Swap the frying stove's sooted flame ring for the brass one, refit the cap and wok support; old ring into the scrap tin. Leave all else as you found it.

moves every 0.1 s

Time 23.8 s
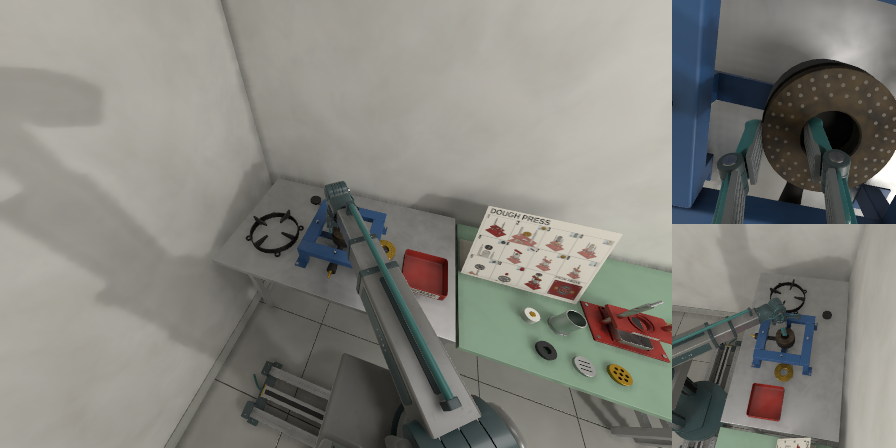C550 R502685400500599512600500494033e509629369

R500474500
R500470500
R500474500
hold
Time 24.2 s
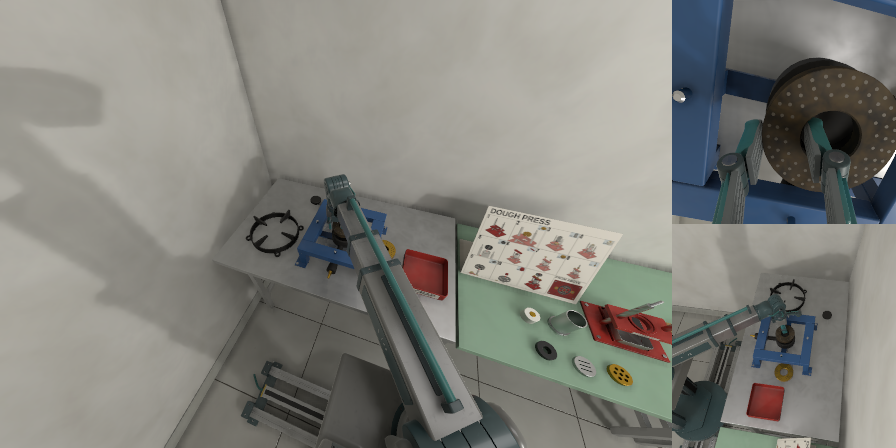C550 R502678400500599512600501494033e510622369

hold
hold
hold
R500498500500500499500
R502497499
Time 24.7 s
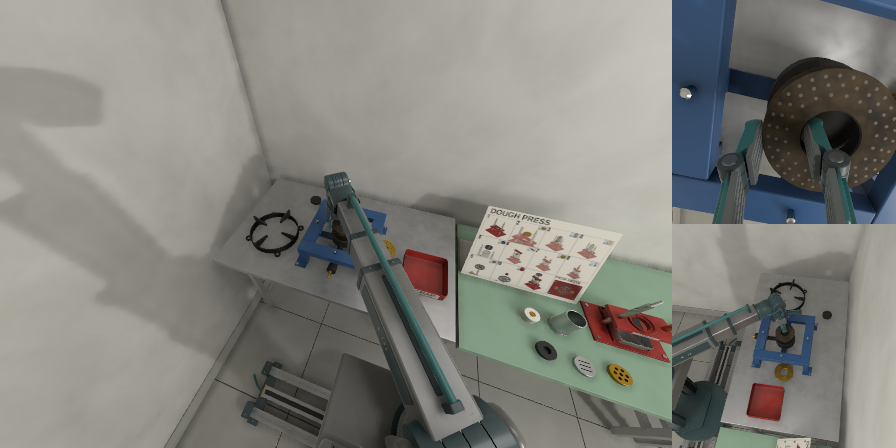C550 R502676400500599512600501494033e510621369

R512492494500502499500
R525486489500505499500
R541481481500508499500
R554479475500511499500
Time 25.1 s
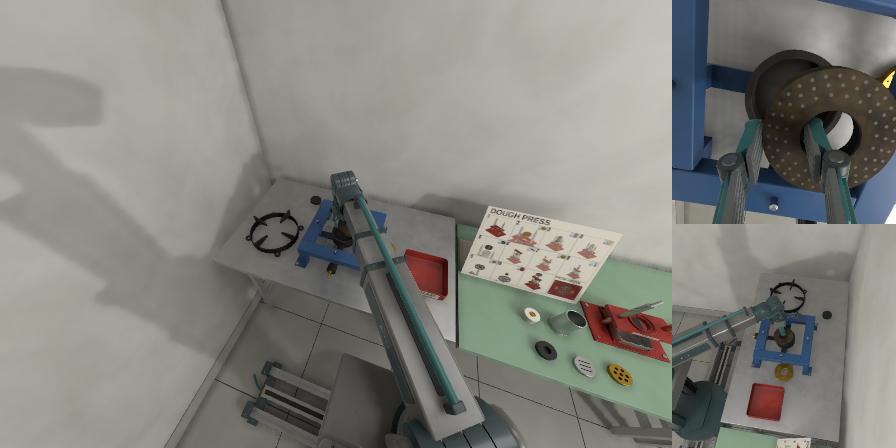C550 R510673396501599512599500488033e514619366

R563483471500512499500
R567488469500513499500
R568496468500513499500
R569503468500513499500
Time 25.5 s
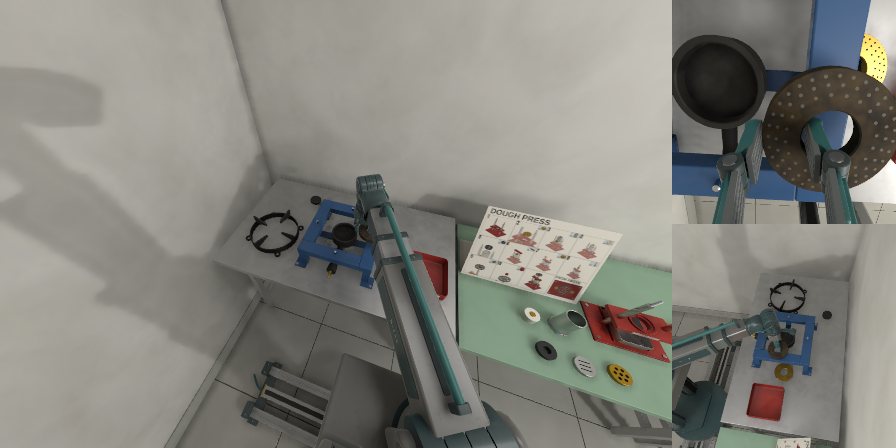C550 R531670387502599512597501475033e531616357

R568510468500513499500
R568516468500513499500
R566520469500513499500
R565524469500513499500
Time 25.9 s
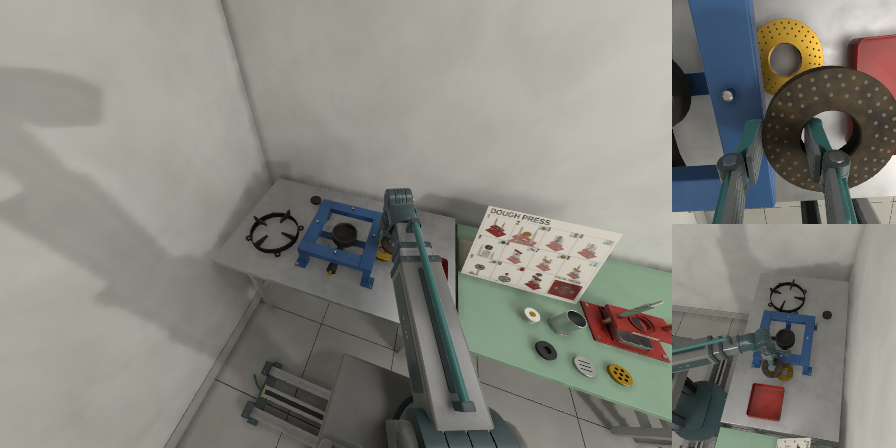C550 R549674379504599512593501463033e547619347

R564526470500513499500
R564528470500513499500
R563530471499513498500
R560531472499512498500
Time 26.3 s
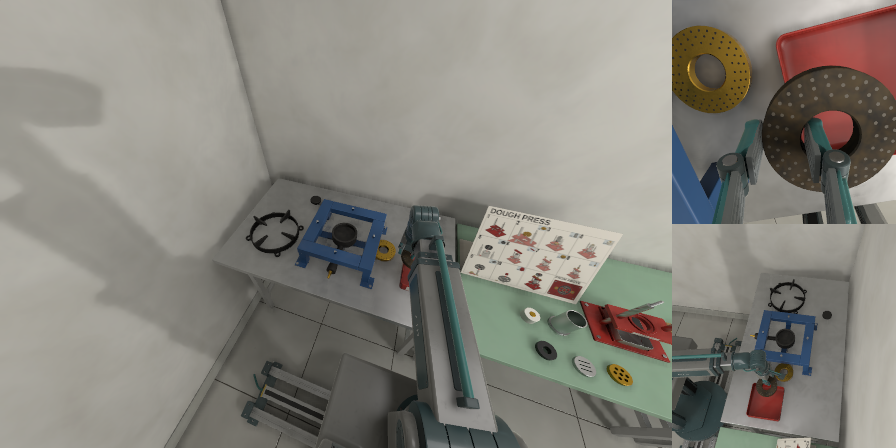C550 R571684368505599511586501449033e563627338

R552529476499511499500
R541524480500509499500
R527515487
hold
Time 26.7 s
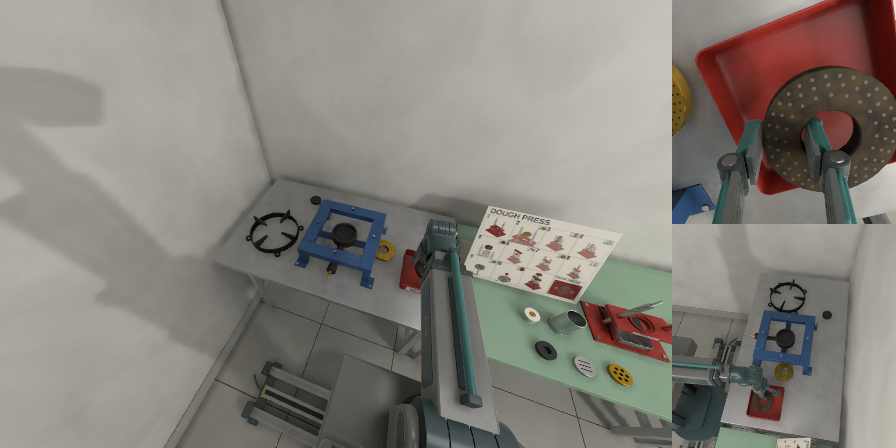C550 R583692363506599511581501442033e573634332

hold
hold
hold
R500510500
R500522500
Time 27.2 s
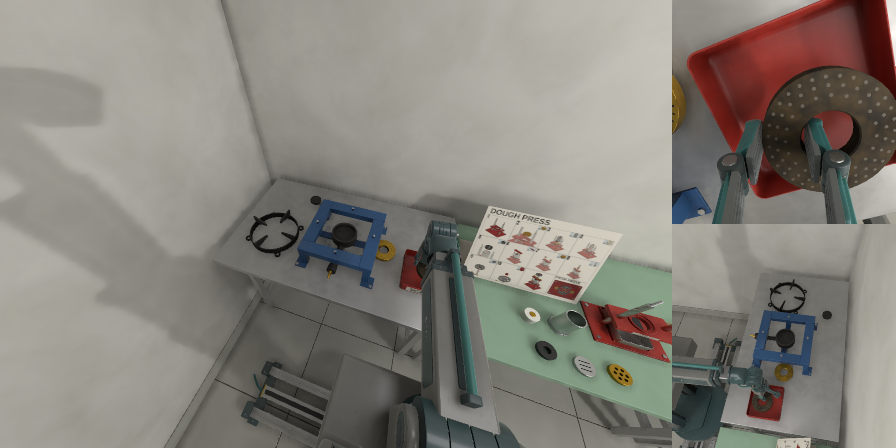C550 R585693362507599511581501441033e574635332

R500531500
R500532500
R499527499
R499521499
